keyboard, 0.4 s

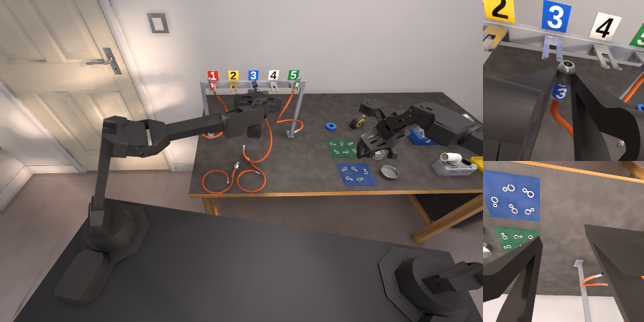R 392 468 442, -8 96 27, -91 4 -41, 40. L 58 386 653, 8 27 96, 99 4 -9, 14. Camera 1504, 0 75 66, 100 0 0

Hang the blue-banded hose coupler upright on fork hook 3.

R> x1 L> a4 r22 w16 i3 e1 j1 x5
